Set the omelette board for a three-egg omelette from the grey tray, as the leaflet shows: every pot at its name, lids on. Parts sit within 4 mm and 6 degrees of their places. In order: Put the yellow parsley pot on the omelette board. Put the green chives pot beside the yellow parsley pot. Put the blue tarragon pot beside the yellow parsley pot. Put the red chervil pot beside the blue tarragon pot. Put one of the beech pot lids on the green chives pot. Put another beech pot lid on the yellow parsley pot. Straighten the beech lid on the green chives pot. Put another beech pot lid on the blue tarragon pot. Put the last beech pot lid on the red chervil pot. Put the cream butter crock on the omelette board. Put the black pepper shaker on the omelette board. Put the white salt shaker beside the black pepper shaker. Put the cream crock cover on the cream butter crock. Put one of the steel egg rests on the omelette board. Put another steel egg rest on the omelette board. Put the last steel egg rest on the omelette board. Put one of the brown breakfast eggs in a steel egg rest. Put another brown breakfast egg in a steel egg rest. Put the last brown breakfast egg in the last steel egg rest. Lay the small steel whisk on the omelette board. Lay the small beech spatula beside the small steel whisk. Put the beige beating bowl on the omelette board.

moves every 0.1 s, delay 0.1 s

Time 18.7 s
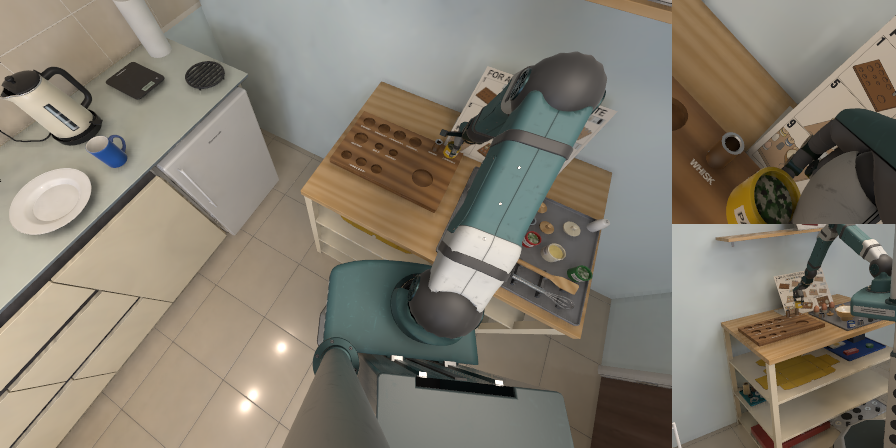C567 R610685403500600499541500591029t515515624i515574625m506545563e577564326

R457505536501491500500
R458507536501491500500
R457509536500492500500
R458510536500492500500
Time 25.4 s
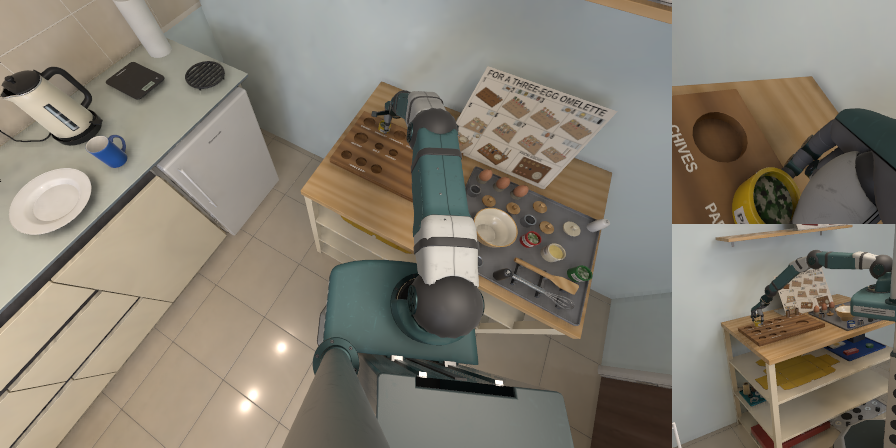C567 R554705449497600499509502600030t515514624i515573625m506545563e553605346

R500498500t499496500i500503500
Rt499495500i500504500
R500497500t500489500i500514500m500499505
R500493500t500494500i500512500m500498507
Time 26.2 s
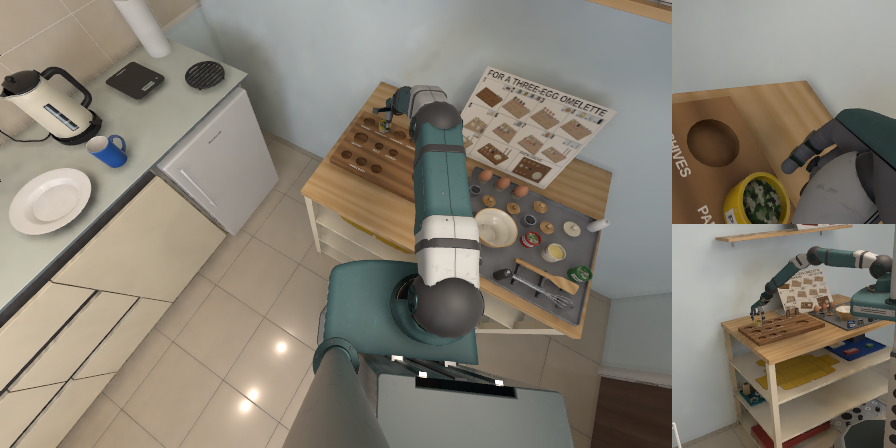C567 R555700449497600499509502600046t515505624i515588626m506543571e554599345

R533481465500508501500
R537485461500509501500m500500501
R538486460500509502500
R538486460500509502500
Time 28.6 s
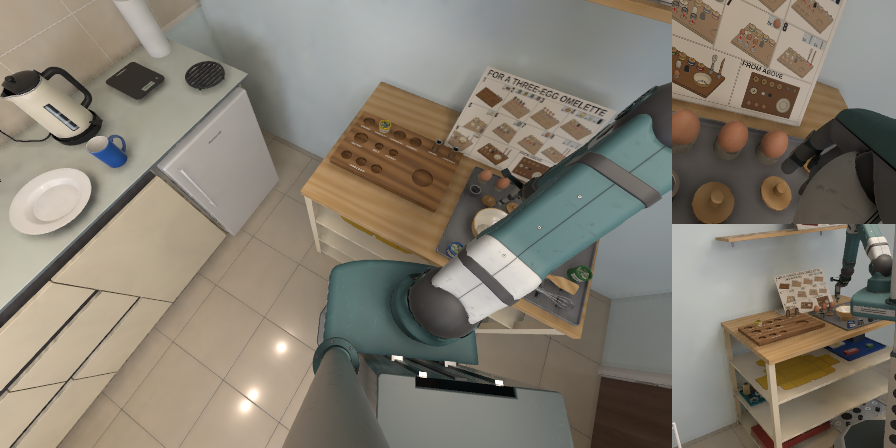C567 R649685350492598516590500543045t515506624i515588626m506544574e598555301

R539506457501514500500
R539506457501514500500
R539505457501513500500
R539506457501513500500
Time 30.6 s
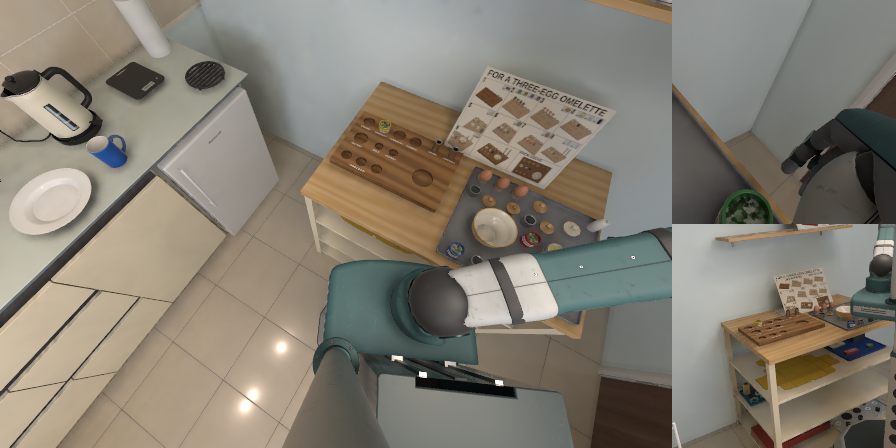C567 R705695291504597525598500482045t515506624i515588626m506544574e624572272

R505522505500499500500
R503523504
R501520502
R500514501
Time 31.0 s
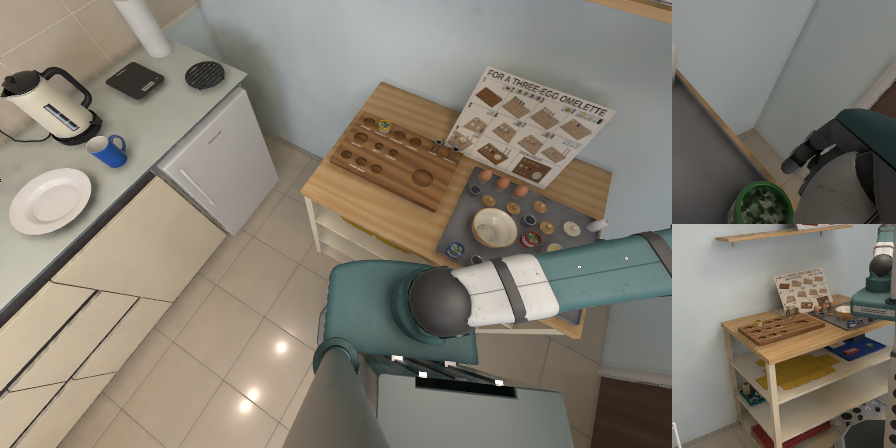C567 R707704293504597525599501483045t515506624i515588626m506544574e627580273

R500509500
R501504500
hold
hold
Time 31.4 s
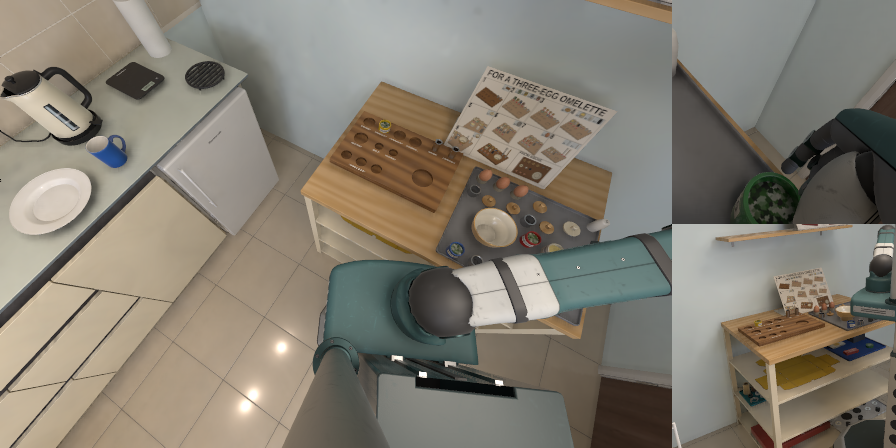C567 R707707293504597525599500483045t515506624i515588626m506544574e628583274

R499500500
Rt500504500i500497500
hold
Rt500504500i500497500
Rt500504500i500497500
Ri500497500
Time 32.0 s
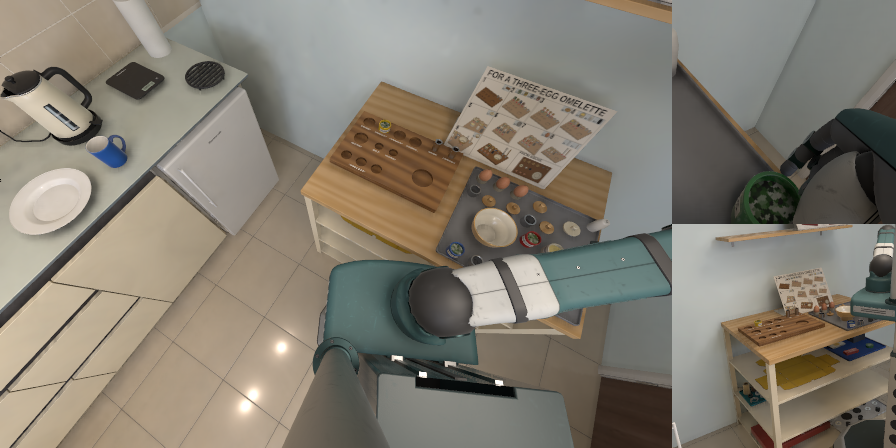C567 R707707293504597525599500483039t515510624i515584626m506544574e628583274

Rt500503500i500496500
Rt500503500i500496500
Rt500503500i500496500
Rt500504500i500495500
Ri500495500
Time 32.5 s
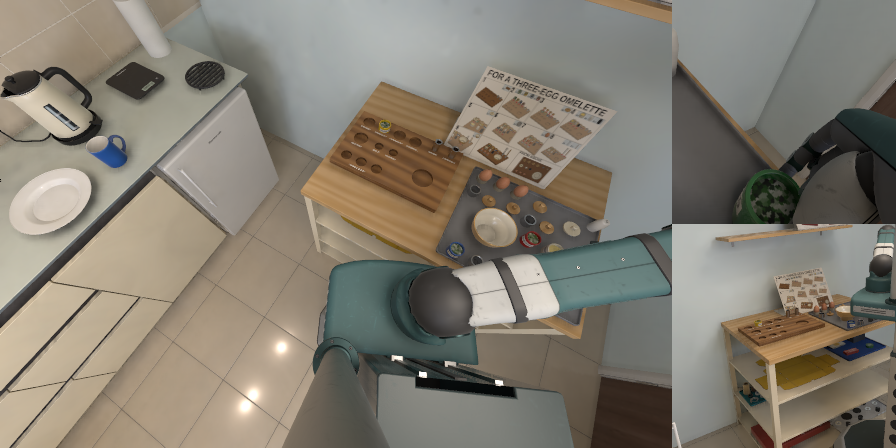C567 R707707293504597525599500483033t515513624i515579626m506544574e628583274

Rt500504500i500494500
Ri501496499
Rt501508499i501491498m500500498
Rt501514498i501487497m500500497
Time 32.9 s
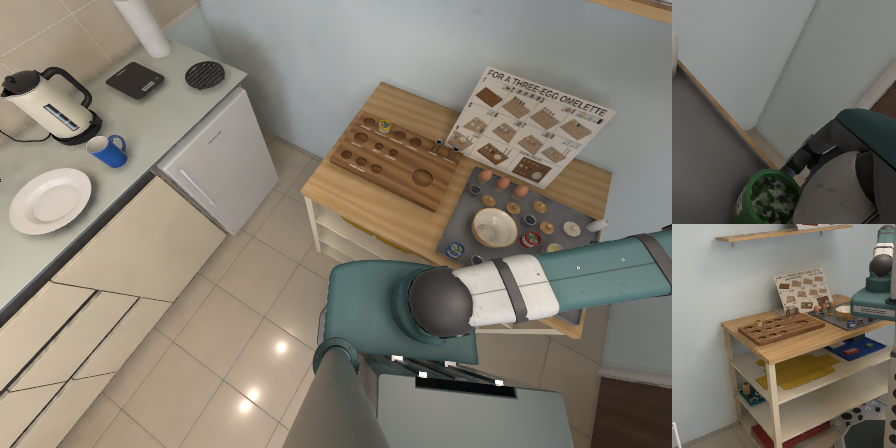C567 R707707293504597525599500483030t514515625i515576626m506544574e628583274

Rm500500497
Rt501515498i501487498m500500497
Rm500500497
Rm500500497
hold
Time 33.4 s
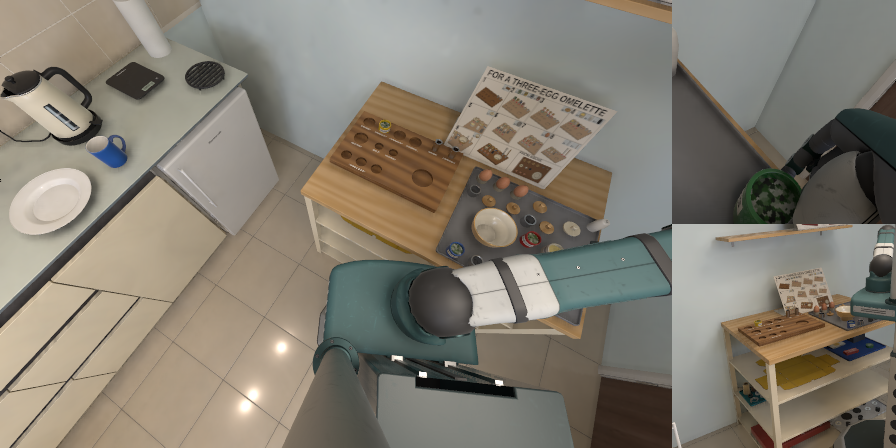C567 R707707293504597525599500483028t515516624i515575625m506544569e628583274

R500499500t501514498i502486498m500500497
R500493500
R499485501m500500497
R495475505500499500500
R488469512500497500500m500501498
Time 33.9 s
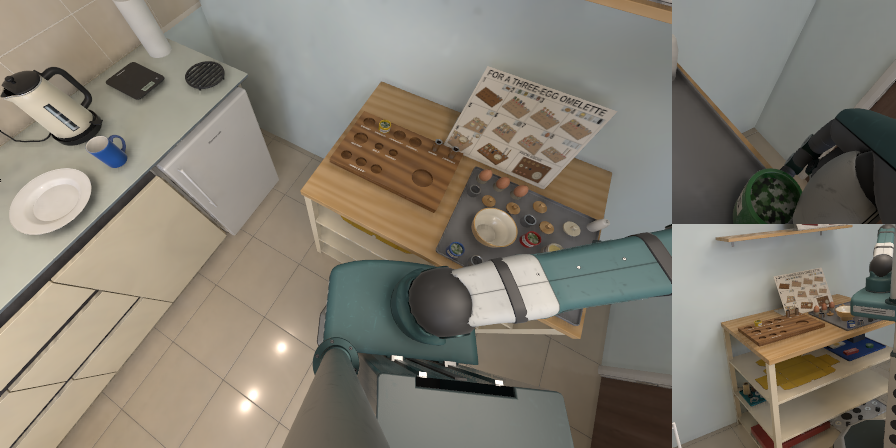C567 R707704293504597525599500483028t515516624i515575625m506544565e627581273

R477472523500495500500
R467480533500493501500
R463485538500492501500
R462486539500491500500
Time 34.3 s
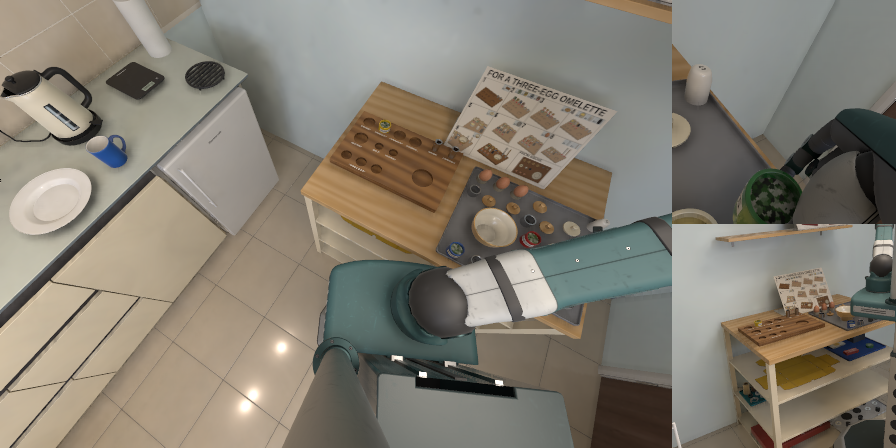C567 R698693302502597526599500489029t514516624i515575626m506545564e621569277

R462485539500491500500
R462485540500490501500
R462487541500490501500
R462488541500490500500
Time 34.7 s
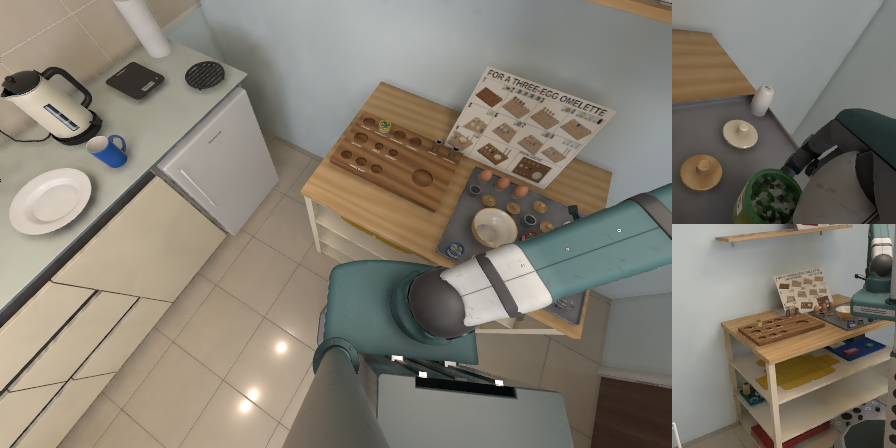C567 R681687318499597525600500503029t514516624i515575626m506545564e612560285

R461490541500489500500
R460491541500489501500
R460493542500489501500
R460494542501489500500
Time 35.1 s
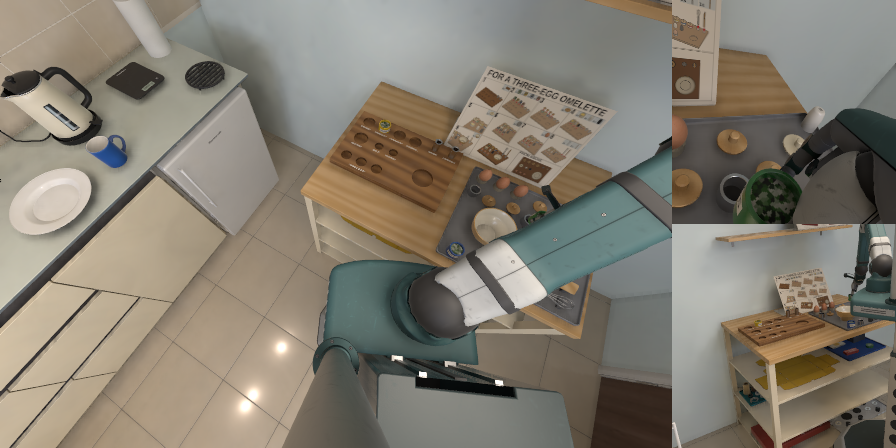C567 R665683334495597525598500518029t514516624i515575626m506545564e604555292

R460496542501489500500
R460497541500488500500
R460498541500488501500
R460499541500488501500
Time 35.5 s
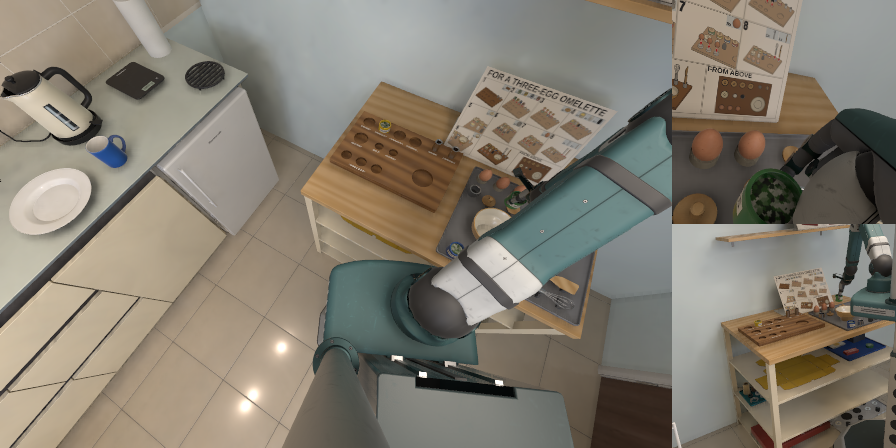C567 R648681350491597524594500535029t514516624i515575626m506545564e596552299

R460500542500488500500
R459502542501488500500
R459503541501489500500
R459503541500489501500
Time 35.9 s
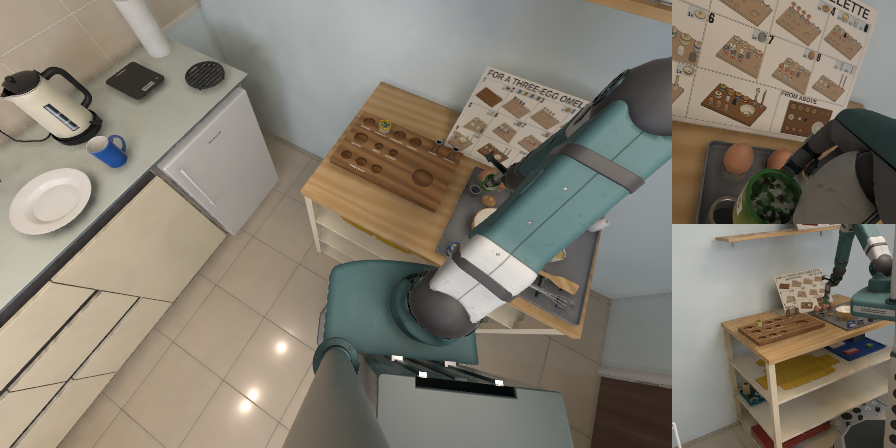C567 R632681367487597522586500551029t514516624i515575626m506545564e589553307

R460503541500489501500
R460504540501489500500
R459504540501489500500
R459504540500489500500t502514498m500500499
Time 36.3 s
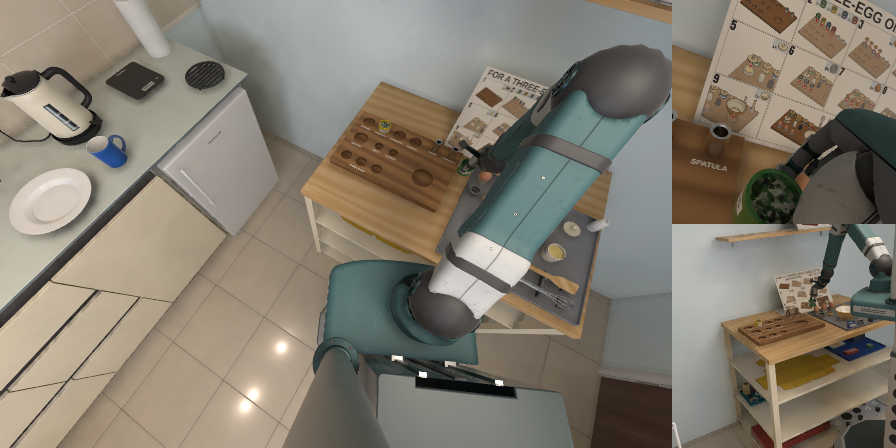C567 R615683384483597519577500564029t514516624i515575626m506545564e582556316

R459504540500489500500
R459504540500490500500
R459504540501491500500
R459504540501491500500
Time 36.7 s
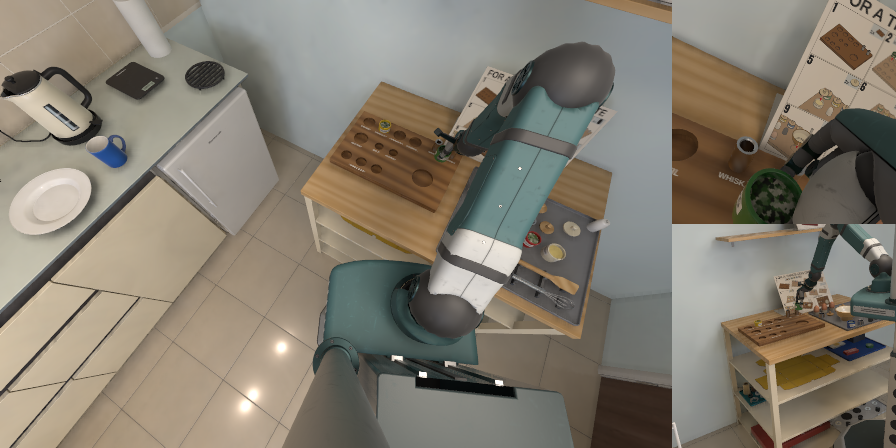C567 R598684400481597516565501576029t515516624i515575626m506545563e574560324

R460504540501491500500
R460504539500491500500
R460504539500492500500
R460504539501492500500
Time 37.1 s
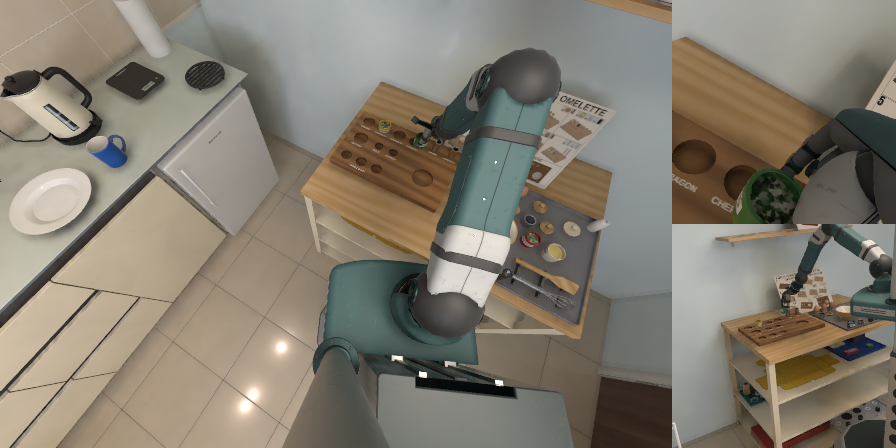C567 R583686415479597514556501583029t515516624i515575626m506545563e567567331

R460504539501492500500
R460504539500493500500
R460504539500493500500
R460504539501493500500
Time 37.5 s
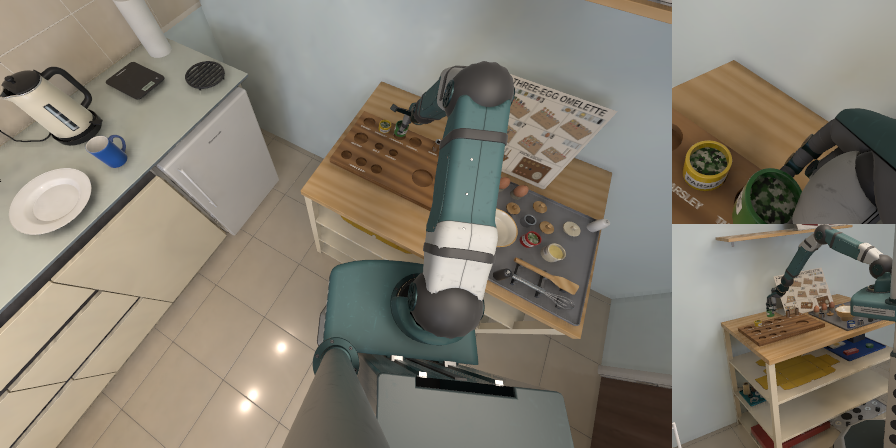C567 R564688434477597510544501590029t515516624i515575626m506545563e559577338

R461505538501494500500
R462506537501494500500
R467510534501495500500
R473514528501496500500
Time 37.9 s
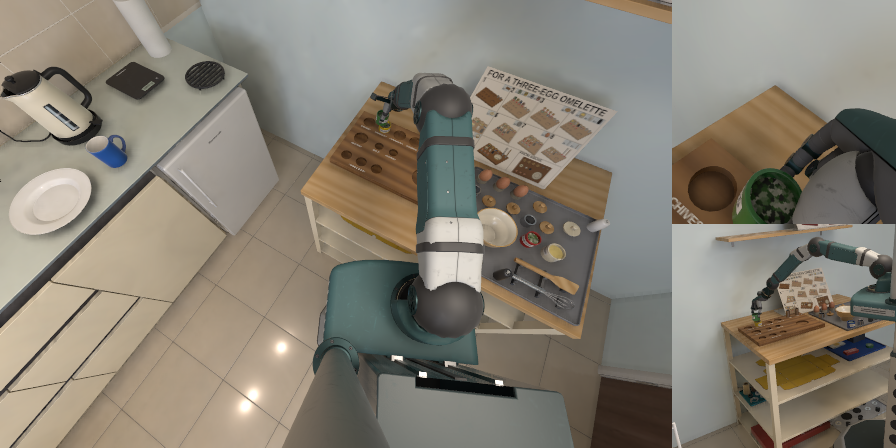C567 R548691450476597508535501594029t515516624i515575626m506545563e551592344

R483515518
R491513508
R498508503
R500503501501500500500
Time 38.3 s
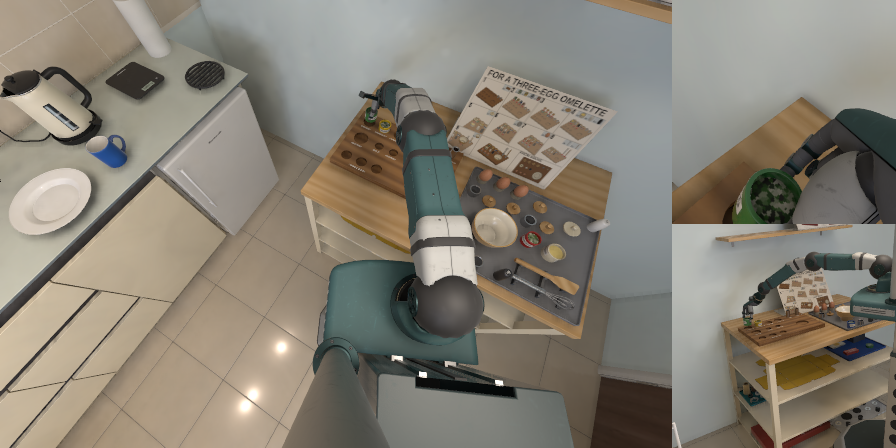C567 R539697458476597507531501595029t515516624i515575626m506545563e548608346

hold
hold
R500501500
R500503500501500500500
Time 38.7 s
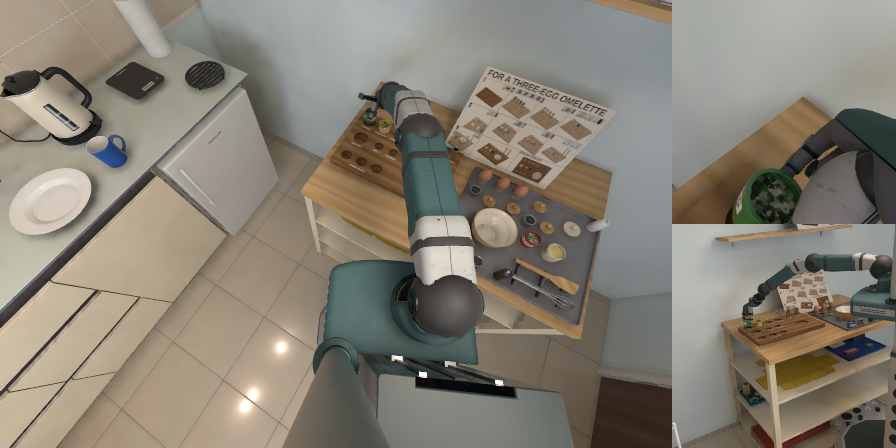C567 R539698458476597508531500595029t515516624i515575626m506545563e548609346

R501505499
R501506499501500500500
R500506500
R500506500501500500500
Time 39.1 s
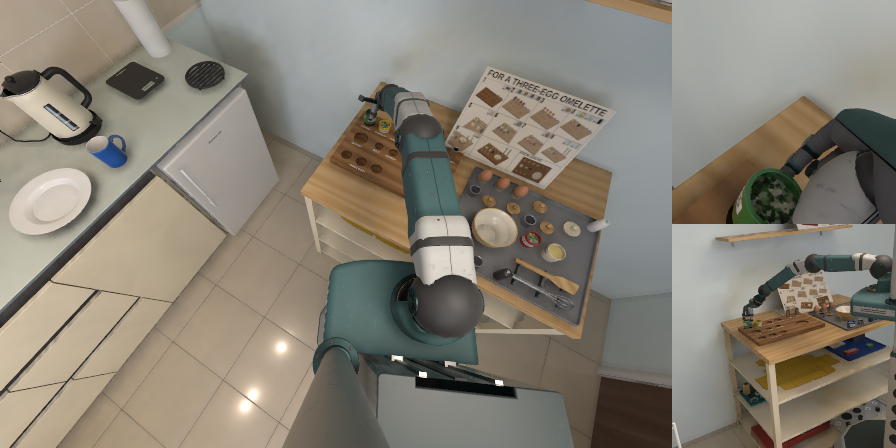C567 R539699458476597509531499595029t515516624i515575626m506545563e548610346

R500505500
R501505500
R500505500
R500506499
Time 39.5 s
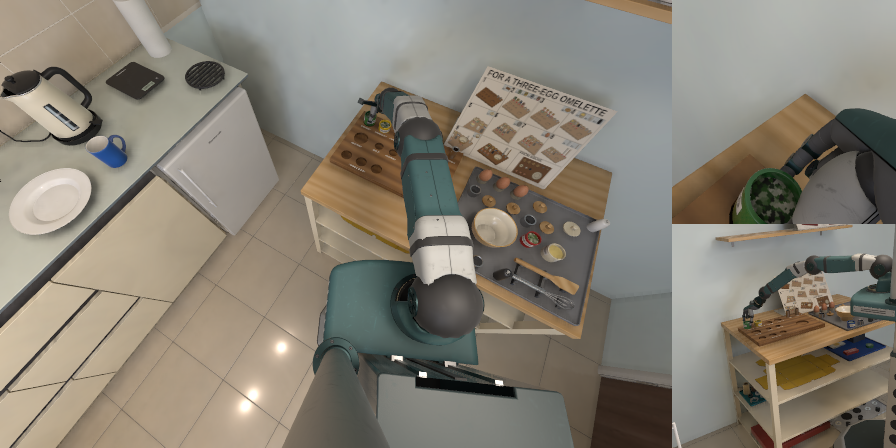C567 R539702458476596510531498595029t515516624i515575625m506545563e548612346

R500509500
R500500501500500500500
R500499500i501489498
hold
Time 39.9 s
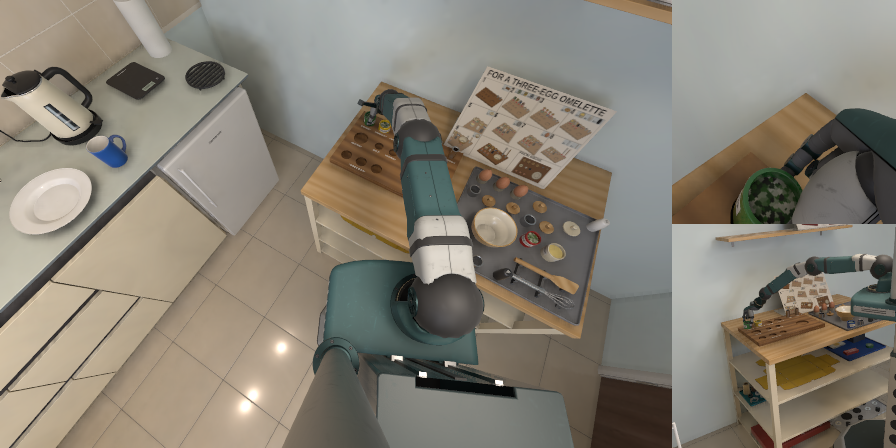C567 R539702459476596510531498595030t515515624i516574625m506545563e548612347

hold
hold
hold
R501496500
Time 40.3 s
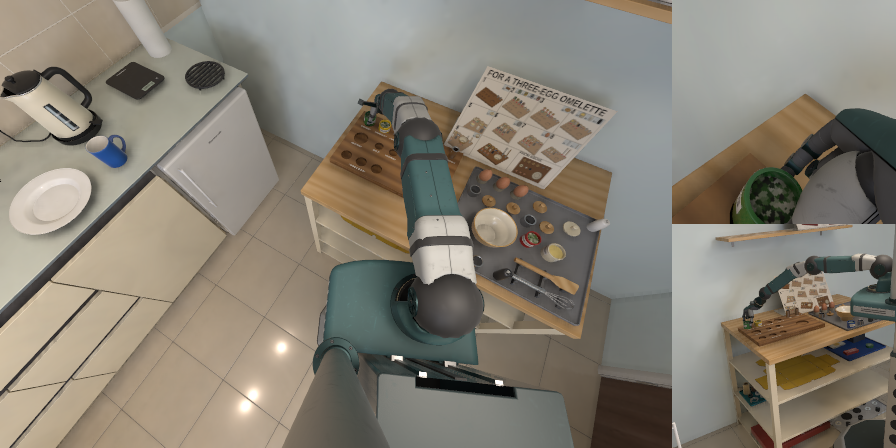C567 R539702458476596510531498595029t516515624i516575625m506545563e548612346

R501493500
R500491500
R500492500
R500495500
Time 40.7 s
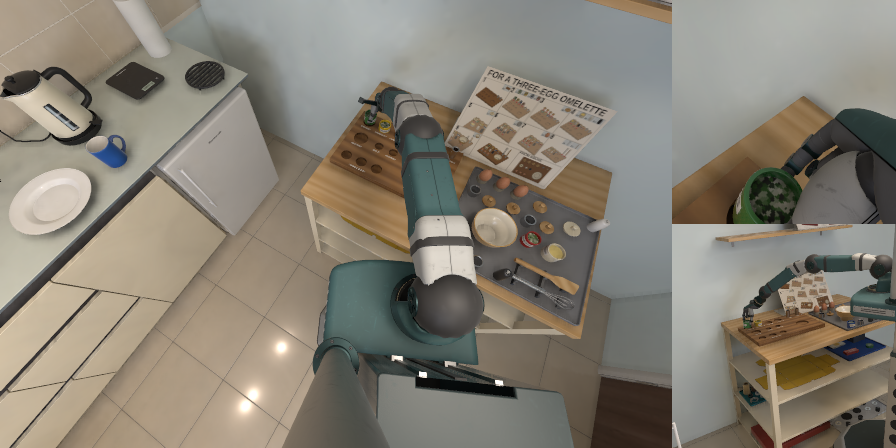C567 R539700458476596510531498595029t515515624i516575625m506545563e548610346

hold
hold
R500500500499500500500
hold
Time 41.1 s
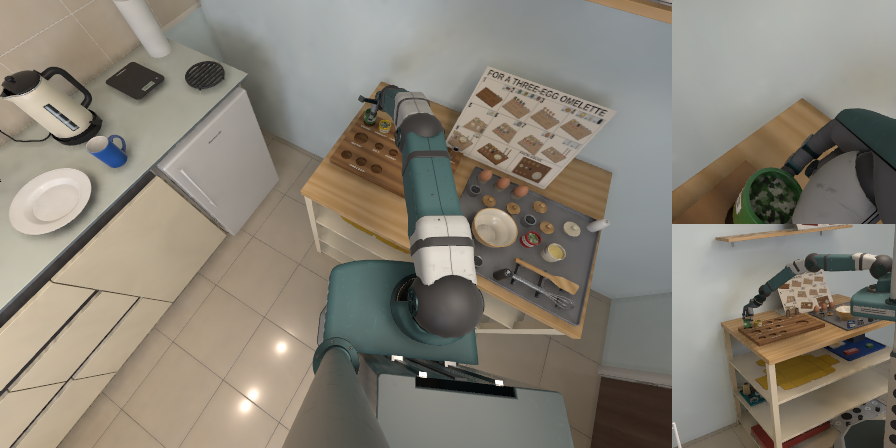C567 R539699458476596510531498595029t515515624i516575625m506545563e548609346

R500501499498501501500
R500502499498502501500
R500502499498502501500
R500502499497502501500
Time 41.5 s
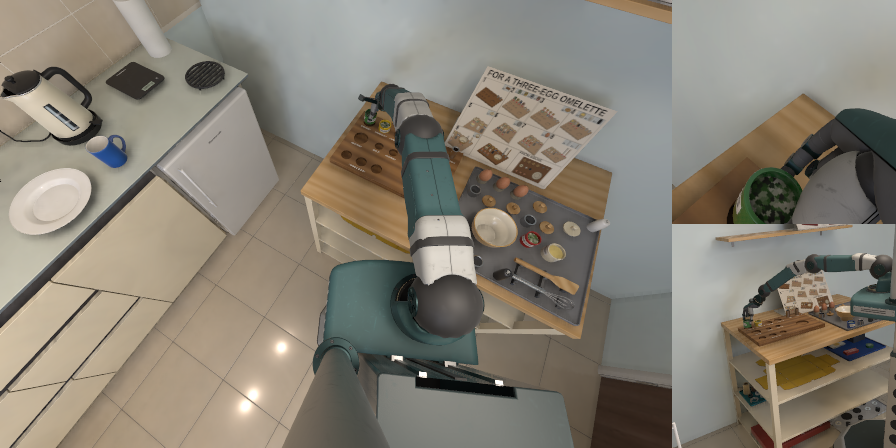C567 R539700458475596508532501595029t515515624i516575625m506545563e548610346

R500502499497502501500
R500503499498501501500
R500504500498501501500
R500506500
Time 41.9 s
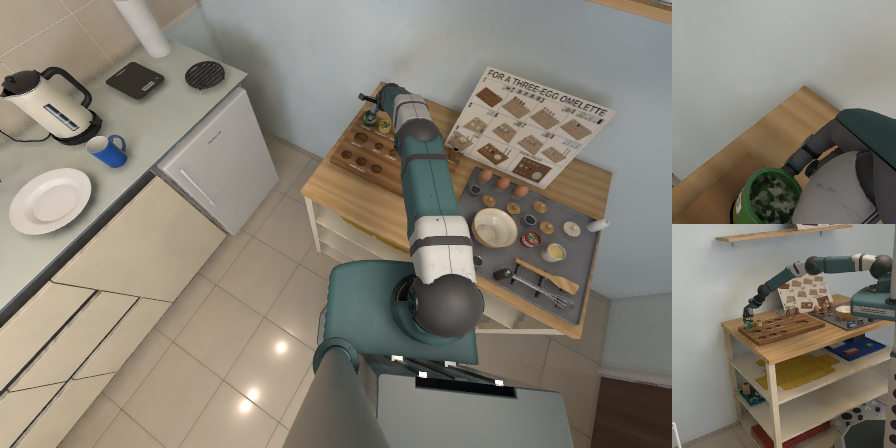C567 R539701458473596505534505594029t515515624i516575625m506545563e548612346

R500506500
R500505500
R500505500
R500505500
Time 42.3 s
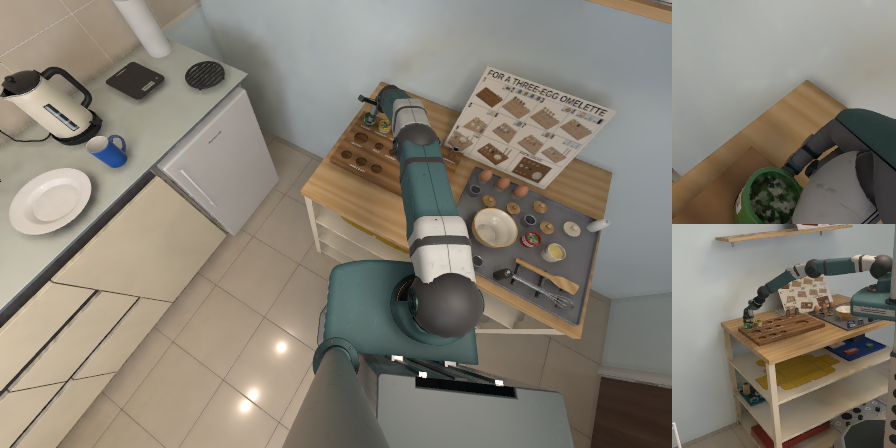C567 R539703458473596504535506594029t515515624i516575625m506545563e548616346

R500505500
R500504499
hold
hold
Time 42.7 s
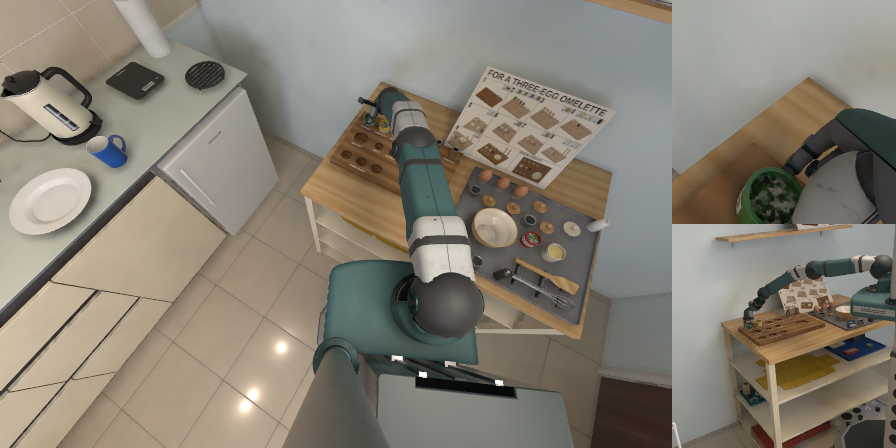C567 R539705458473596504535506594029t516516624i516575625m506545563e548618346

hold
R500500500t500508499i501493499
Rt500501500i500499500
R500499500t500498500i500502500
Rt500496500i500504500
R500499500t500491500i500509500m500499502
R500497500t500490500i500511500m500499506
R500494500t500494500i500508500m500499508
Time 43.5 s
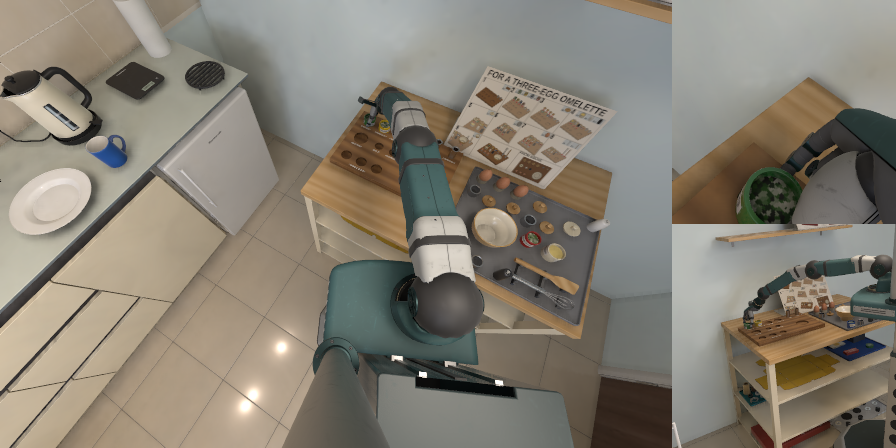C567 R539705457473596504535506594037t515511625i516581626m506544563e548618346

R501489499m500499507
R504480496m500500505
R508473489500501500500t500501500m500500503
R515475476499502500500m500501502
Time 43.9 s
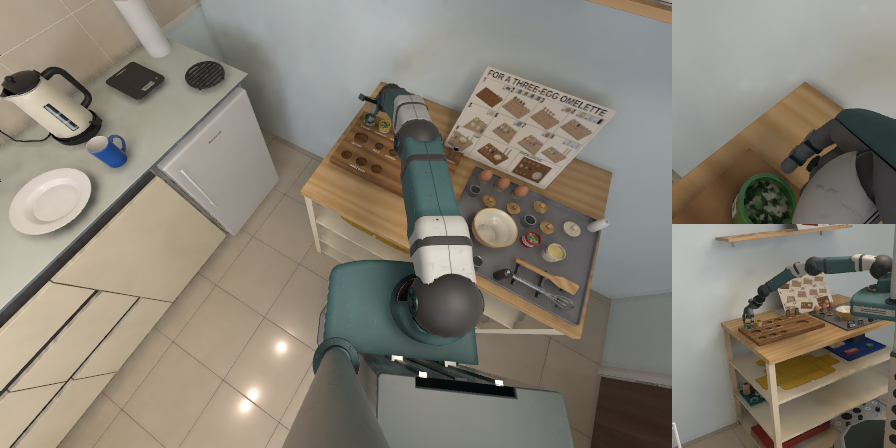C567 R540700457473596504535505594046t515505625i516588626m506543572e548611346

R522481465499503500500
R526485459500504500500
R527487458499505500500
R527487458499505500500
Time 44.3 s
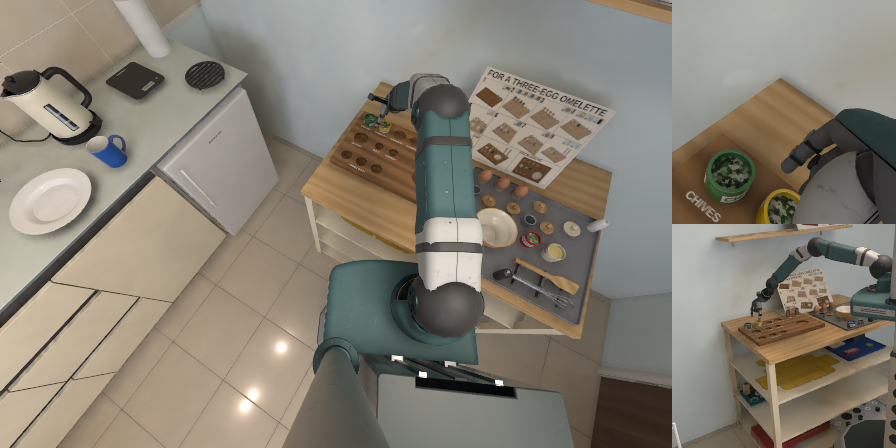C567 R547692446473596506538505592045t515506625i516588626m506544574e552587342

R527488460499505500500
R524489464499504500500
R520491470499503500500
R515494479499503500500
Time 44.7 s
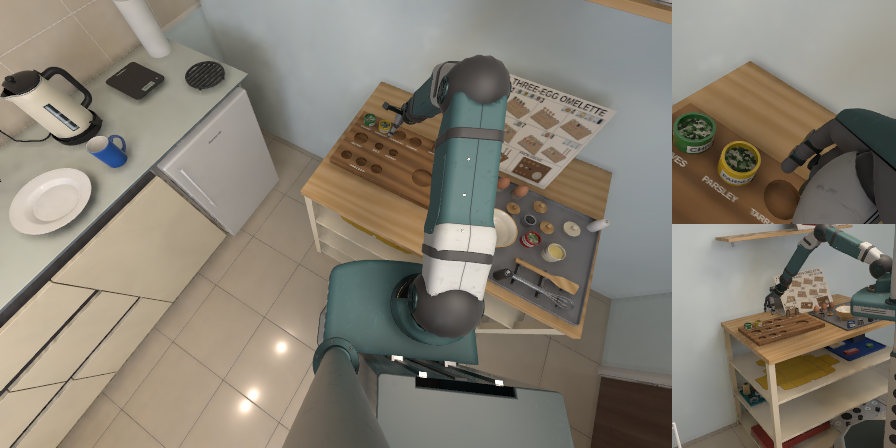C567 R559686427473596508546505589045t515506625i516588626m506544574e557571335

R510496486
R505498493
hold
hold
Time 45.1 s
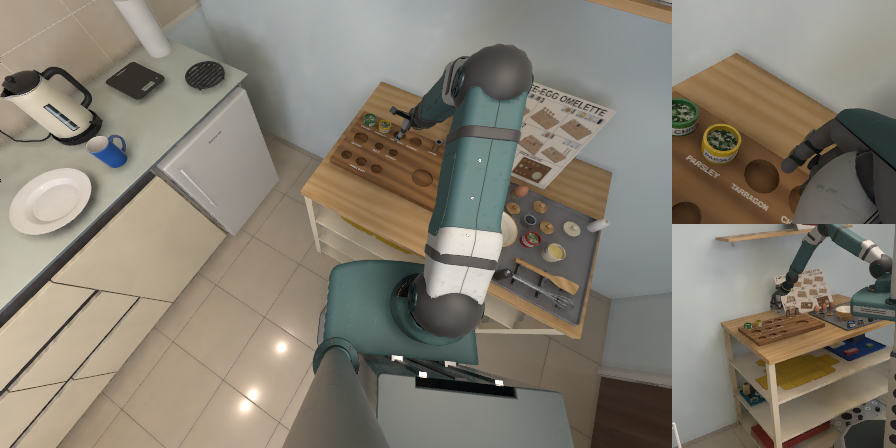C567 R563684420474596508548506587045t515506625i516588626m506544574e559566332

hold
hold
R500495500e500496500
R500488500e500488500
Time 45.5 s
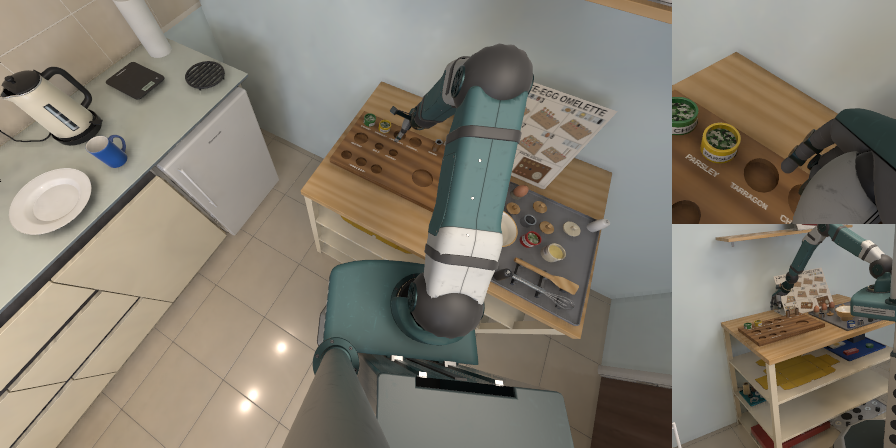C567 R563684420474596508548506587045t515506625i516588626m506544574e559566332

R500480500e500481500
R501475500e500476499
R500474500e500475498
R500476500e500477499
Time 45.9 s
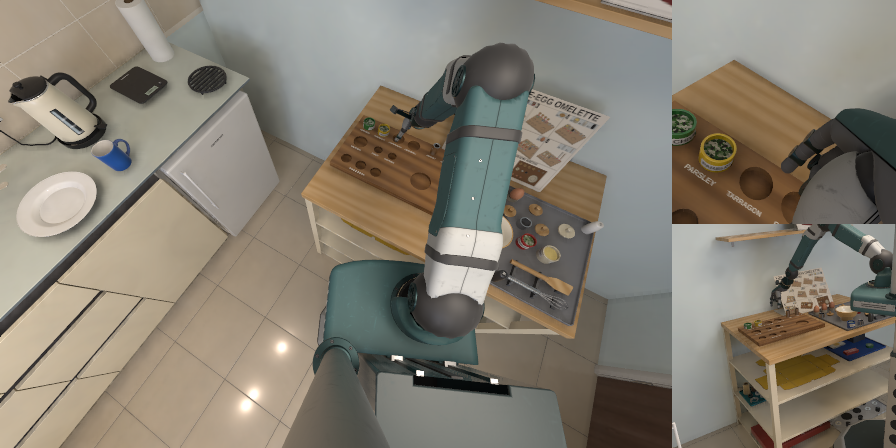C567 R564683420474596508548506587045t515506625i516588626m506544574e559565332

R500478500e500479500
R500479500e500479500
R500480500e500479500
R500482500e500481501
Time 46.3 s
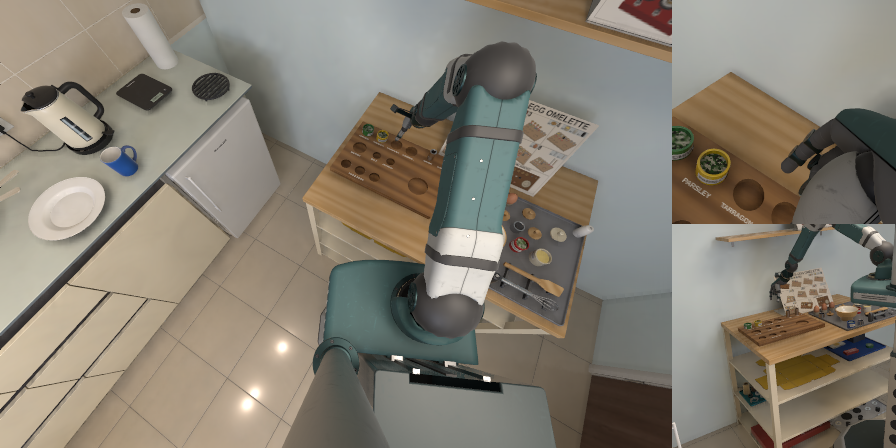C567 R564682420474596508548506587045t515506625i516588626m506544574e559563331

R500488500e501486503
hold
hold
hold
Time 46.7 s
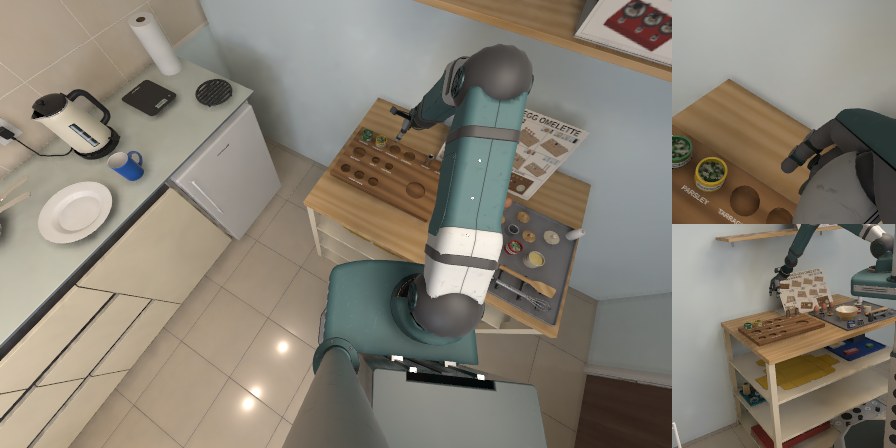C567 R563684420474596508548506587045t515506625i516588626m506544574e559566332

hold
hold
B498500498
B490500492
